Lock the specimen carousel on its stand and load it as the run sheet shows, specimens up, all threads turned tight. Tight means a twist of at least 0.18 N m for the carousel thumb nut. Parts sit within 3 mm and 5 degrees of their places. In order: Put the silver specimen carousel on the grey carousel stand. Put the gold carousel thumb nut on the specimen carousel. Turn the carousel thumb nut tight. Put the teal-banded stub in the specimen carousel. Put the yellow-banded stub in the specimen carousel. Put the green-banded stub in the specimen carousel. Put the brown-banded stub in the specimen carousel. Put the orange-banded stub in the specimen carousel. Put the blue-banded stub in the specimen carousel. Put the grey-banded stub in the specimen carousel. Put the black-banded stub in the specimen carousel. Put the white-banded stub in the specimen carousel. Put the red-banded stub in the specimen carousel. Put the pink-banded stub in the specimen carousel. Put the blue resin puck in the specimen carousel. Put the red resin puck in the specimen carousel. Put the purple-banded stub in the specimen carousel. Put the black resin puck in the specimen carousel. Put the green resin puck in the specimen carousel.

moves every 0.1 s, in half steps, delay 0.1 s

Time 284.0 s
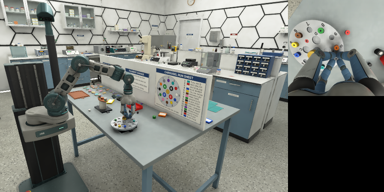C519 R476626511500600500572500569010t500486657i515500657m500515657r485500657e410536493

R498508500
R500500500
hold
R500498500
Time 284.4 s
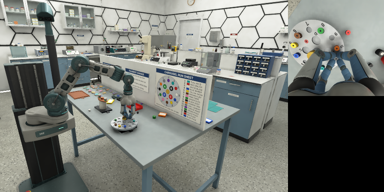C519 R476627510500600500572500569010t500486657i515500657m500515657r485500657e410537493

hold
hold
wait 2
R500502500
hold
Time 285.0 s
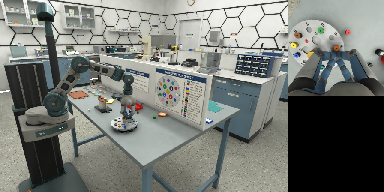C519 R476627510500600500572500569010t500486657i515500657m500515657r485500657e410536493

R498504500
hold
R500500500
hold
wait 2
